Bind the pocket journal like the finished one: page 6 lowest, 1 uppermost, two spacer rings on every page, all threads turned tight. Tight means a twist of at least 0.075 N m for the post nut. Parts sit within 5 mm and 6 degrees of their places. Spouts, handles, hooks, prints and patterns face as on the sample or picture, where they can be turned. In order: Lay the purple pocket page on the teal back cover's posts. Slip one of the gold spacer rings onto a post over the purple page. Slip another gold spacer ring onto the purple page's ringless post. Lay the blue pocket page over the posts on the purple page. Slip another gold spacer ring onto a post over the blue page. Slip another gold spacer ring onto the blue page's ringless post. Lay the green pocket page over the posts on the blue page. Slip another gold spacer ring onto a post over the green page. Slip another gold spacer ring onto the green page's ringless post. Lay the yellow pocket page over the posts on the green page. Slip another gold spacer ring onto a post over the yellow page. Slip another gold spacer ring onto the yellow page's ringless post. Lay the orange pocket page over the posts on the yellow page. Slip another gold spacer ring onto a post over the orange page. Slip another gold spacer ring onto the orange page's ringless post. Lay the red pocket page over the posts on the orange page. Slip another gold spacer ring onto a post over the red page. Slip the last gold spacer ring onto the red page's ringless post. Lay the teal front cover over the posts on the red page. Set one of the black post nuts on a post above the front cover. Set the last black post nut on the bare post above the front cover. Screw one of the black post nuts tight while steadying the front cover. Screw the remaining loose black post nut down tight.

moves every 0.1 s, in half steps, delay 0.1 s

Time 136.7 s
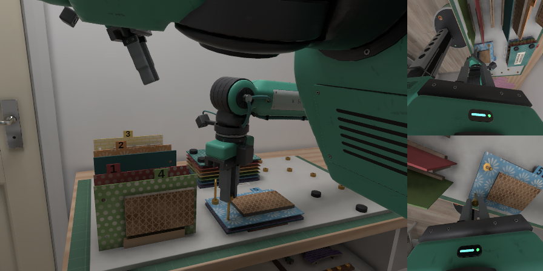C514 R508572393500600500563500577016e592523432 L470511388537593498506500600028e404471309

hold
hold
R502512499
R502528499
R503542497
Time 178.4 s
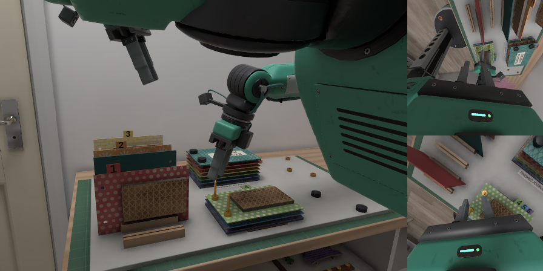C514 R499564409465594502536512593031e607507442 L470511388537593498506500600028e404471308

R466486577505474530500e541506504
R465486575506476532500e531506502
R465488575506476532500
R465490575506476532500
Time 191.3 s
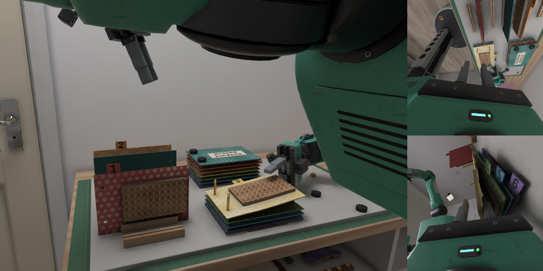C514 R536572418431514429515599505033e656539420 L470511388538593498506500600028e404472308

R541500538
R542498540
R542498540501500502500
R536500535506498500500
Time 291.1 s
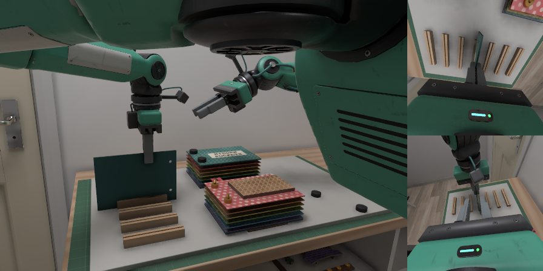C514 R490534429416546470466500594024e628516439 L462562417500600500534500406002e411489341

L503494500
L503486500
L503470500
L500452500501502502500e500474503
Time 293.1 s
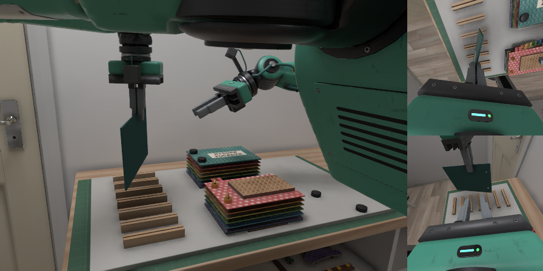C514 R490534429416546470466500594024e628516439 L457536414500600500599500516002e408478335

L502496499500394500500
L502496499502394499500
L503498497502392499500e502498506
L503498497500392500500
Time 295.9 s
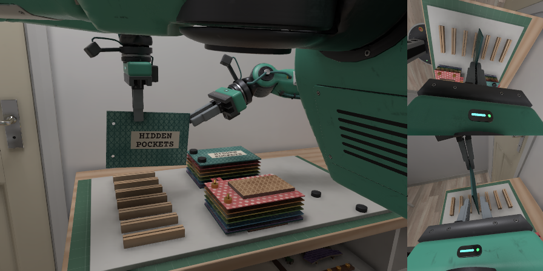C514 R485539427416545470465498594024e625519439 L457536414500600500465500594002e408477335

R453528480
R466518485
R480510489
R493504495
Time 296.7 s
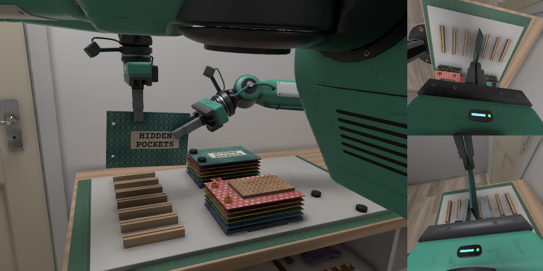C514 R475545423416545470465496594016e615522437 L457536414500600500465500594002e408477335

hold
hold
L503496497499500498500
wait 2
L503498497
hold
L503498497500500500522
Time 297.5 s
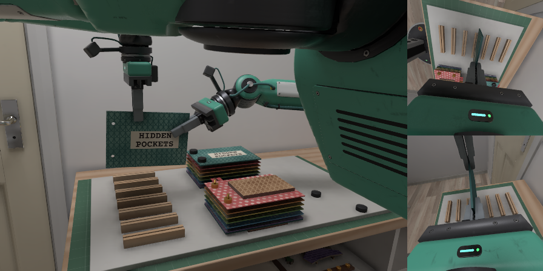C514 R475545423416545470465496593002e615522437 L457536415500600501465499594002e408477335

hold
R503498497500500500500
hold
L502496499
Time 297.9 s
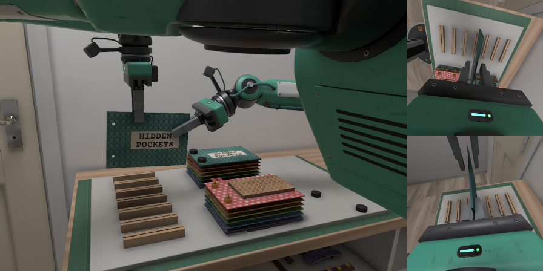C514 R475545423416545470465496594002e615522437 L457536414500600501465499594024e408477335

L502486499
R506496500 L503476497
R518496506 L504462499
R535498510 L504454499
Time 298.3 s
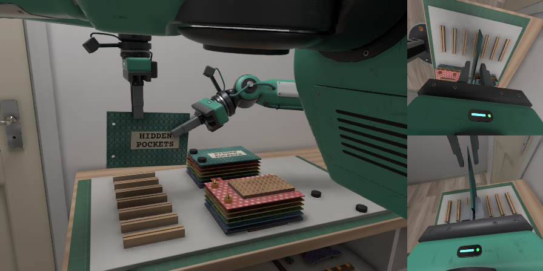C514 R476545423416546470465496594002e615522437 L457533414500600501465499594024e408477334

R553498515 L504458499e505482509
R562498520 L504472499e504486507
R557498520496500498500 Le502494506
R545498512488500495500 L505498496499500498503
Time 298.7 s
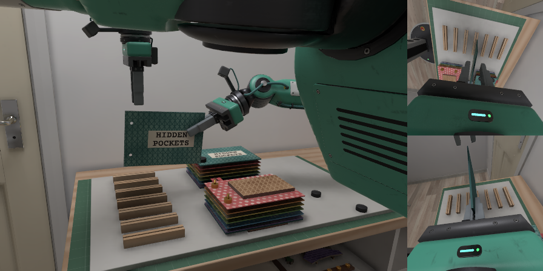C514 R487545428416546470465497594002e626523437 L457526414500600501465499594024e409473335

R536500506478502490500 L515508493499504496500
R535502504470502486500 L534520487502508493500
R537502503468502485500 L561538479504512489500
R538502501466504485500 L586550471504516486500
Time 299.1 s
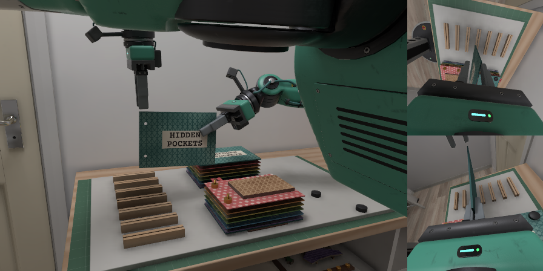C514 R495546429420546462467518593002e631523436 L463530412505600501470500595027e408476334

R538504499466504485500 L598558466504518483500e503528513
R539506496464502483500 L600562466503518482500
R539504496464502483500 L599562465503516482500
R536504496466502485500e517498498 L598560466503516482500
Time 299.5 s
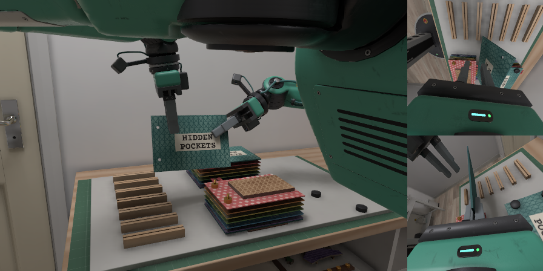C514 R501547428424545454472541587002e634524436 L481541406515599502480501598027e409480336

R536508496467504483500e516500497 L590556467504518483500
R537508494467504483500e516506494 L580550470504518483500
R536508493466502485500e515510493 L560534477504514486500
R535506491466502485500 L538520486502510490500
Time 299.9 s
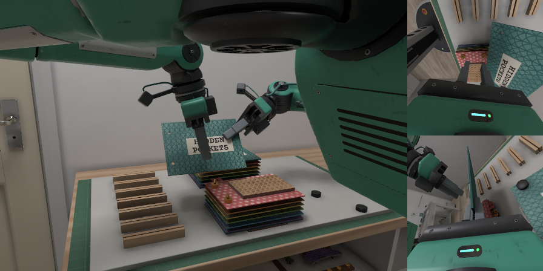C514 R509549428427541445480564574002e639524435 L498553400527596502492500600027e411488341

R535506491464502483500 L518508493
R535508491464504483500 L507502496500502497500
R533510490466504485500
R533508490466502485500
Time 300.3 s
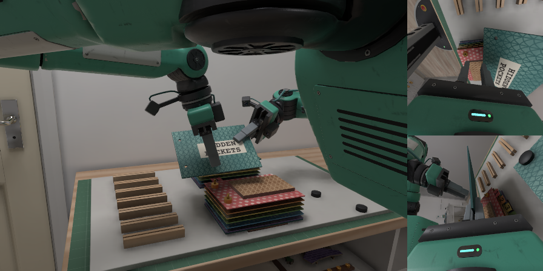C514 R516551426430533436492584553002e644526433 L502555399531595501496500600027e411491342

R533508490466502485500 L499498498
R533508490466502485500
R533508490467502483500
R533508490467502483500
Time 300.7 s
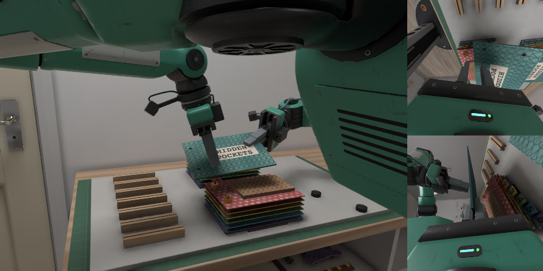C514 R522553424432525431501594533002e646528431 L501555399531595501496500600027e411491342

R532510488466504485500
R532510488466504485500
R533510490475502487500
R535514488486500493500
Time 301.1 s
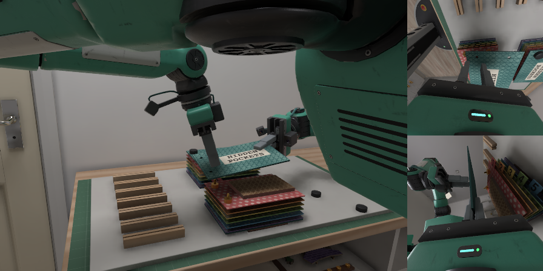C514 R530556422433516428514599508002e652530428 L502555399531595501496500600027e411491342

R545518485493500498500
R554524483
R548520485
R533514490
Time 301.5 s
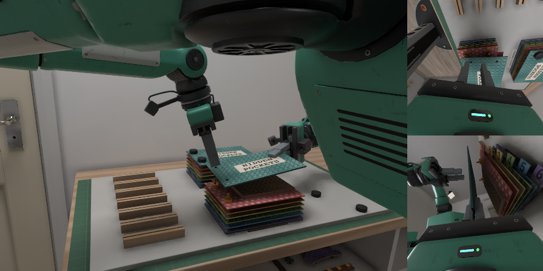C514 R538560419433514427515599505002e658531425 L501555399531595501496500600027e411491342

R516506494
hold
hold
hold
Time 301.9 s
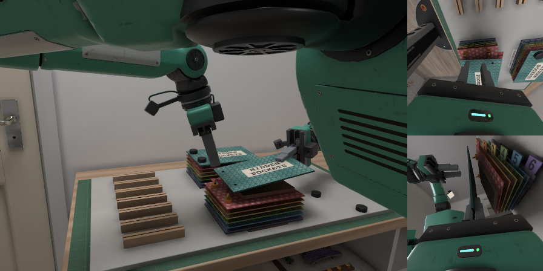C514 R541561419433514427515599505002e661531423 L501555399531595501496500600027e411491342

hold
hold
hold
R499498498
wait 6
R493498492
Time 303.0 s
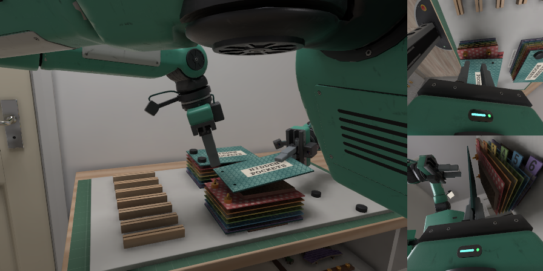C514 R541561419433514427515599505002e661531423 L502555399531595501496500600027e411491342

R487498488500498500500
R480500486500496500500
R478504487500494500500
R482508489
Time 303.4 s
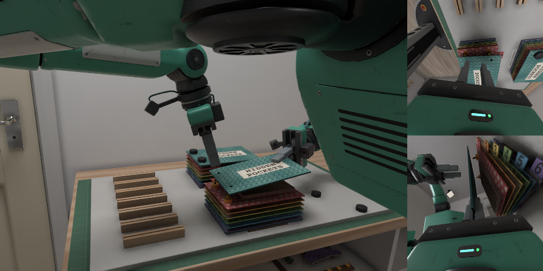C514 R537562416435514425515599506002e657532424 L502555399531595501496500600027e411491342

R491510492500496500500
R499512496
R502512496
R500512497
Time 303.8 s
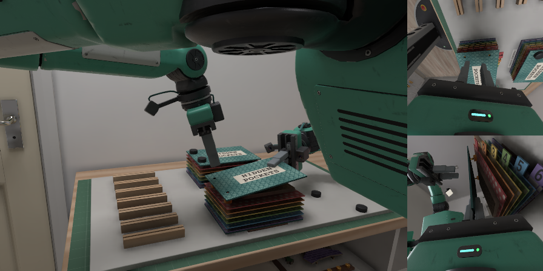C514 R536564416436514424515599506002e655533424 L502555399531595501496500600027e411491342

R500510497
hold
hold
hold
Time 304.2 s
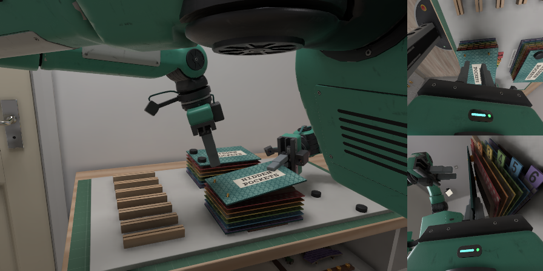C514 R536566415436514424515599506002e655534424 L502555399531595501496500600027e411491342

hold
hold
hold
R502498499501500502510
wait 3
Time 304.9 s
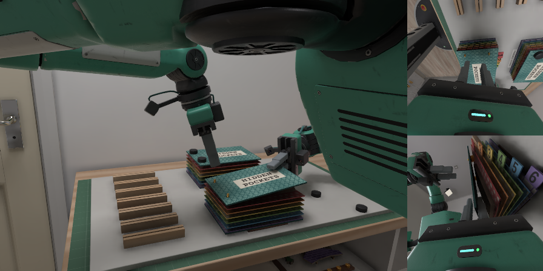C514 R536566415436514424515599507012e655534424 L501555399531595501496500600027e411491342

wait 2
R509498511e498492507 L489494494
R520498523 L473488487500502497500
R530498535 L446480478500506497500
R535500538 L424472470499508496500
R538500544 L410468466499506496500e472480403
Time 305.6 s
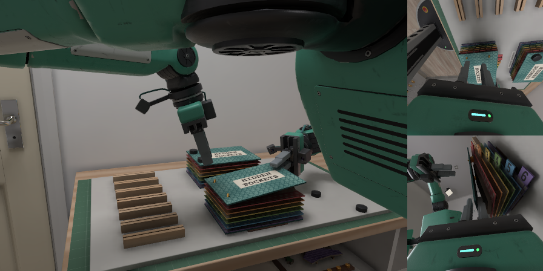C514 R540566421436514424515599506012e657532425 L494552396532595500499500600027e407489330

R539498543 L409468465500506494500e480476406
R537498534504496499500 L417470468502508496500e486482417
R538502523510494496500 L430474474499508496500
R538504510520490496500 L452480481499506496500
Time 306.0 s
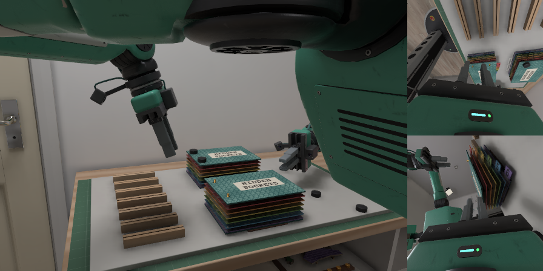C514 R548566429438516424515598509012e659529425 L475546389536593499504499600027e404486312

R541506499529486494500 L470488486
R543506489532484491500 L488494492500502500500
R544508486533484490524
R542508485535482491500
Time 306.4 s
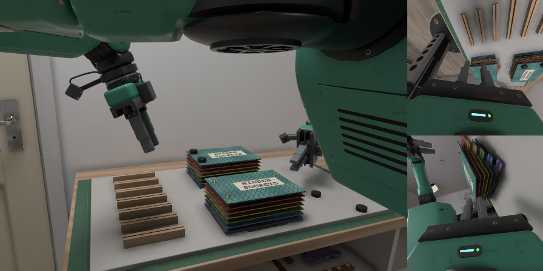C514 R556568429446535423519594529014e665522426 L469544387538593498506500600027e403485307

R541506483535482491500
R540506482533482493500
R540506482533484493500
R540508482535484491500
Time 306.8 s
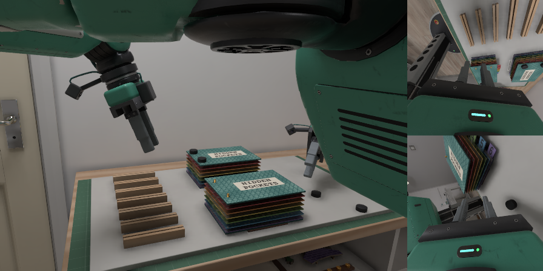C514 R565569426458556428519583553036e670516426 L470544387537593498506500600027e403485308

R540506482533482490500
R538506483532482491500
R538506483532484491500
R540506482535484491500
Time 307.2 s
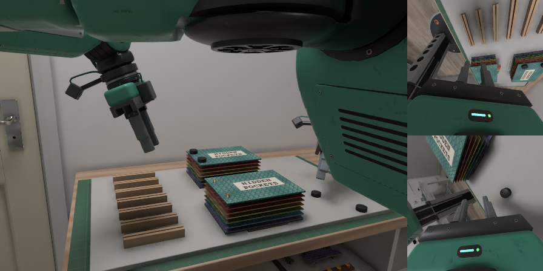C514 R572571422471574439516566573036e675510425 L470544387537593498506500600027e403485308

R538504483535482491500
R538506483533482493500
R538506486532484491500
R539508484533484490500e515478495
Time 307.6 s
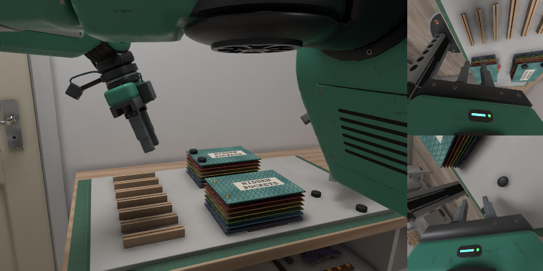C514 R579572420481587454511548587036e679507423 L470544387537593498506500600027e403485308

R538508483533482490500
R537508484535482491500
R537510484533484493500
R536512487533484493500
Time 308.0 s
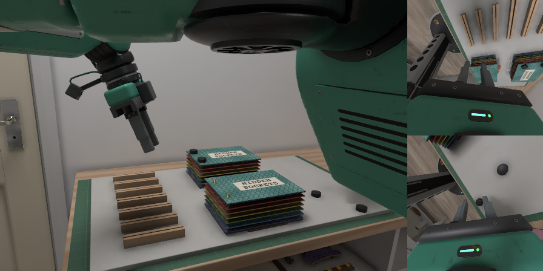C514 R587574417492597475502525597036e682503422 L470544387537593498506500600027e403485308

R534516487532484491500
R526520488525486492500
R519526491517490496500
R512528495
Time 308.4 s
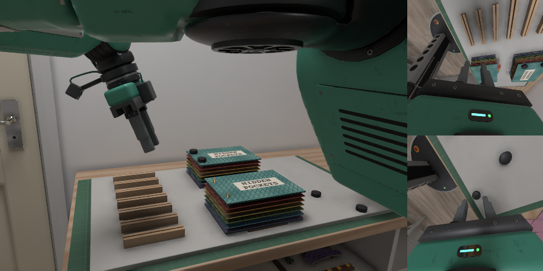C514 R594578414499600497491503600036e685504419 L470544387537593498506500600027e403485308

R506526498
R502516499
hold
R500498497502500499500
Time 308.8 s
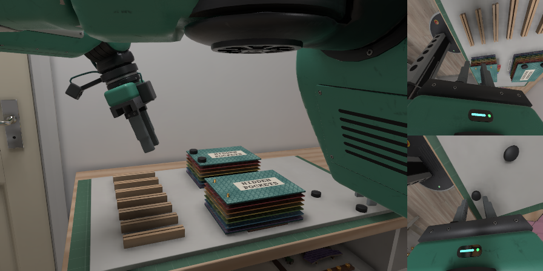C514 R595583414500600500490500600036e685506419 L470544387537593498506500600027e403485308

R500498497
hold
hold
hold
hold
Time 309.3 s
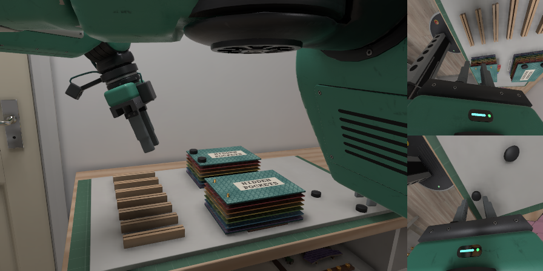C514 R595583414500600500490500600036e685506419 L470544387537593498506500600027e403485308

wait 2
R498510501
R497522503
R497530503
R498528501
R500520500
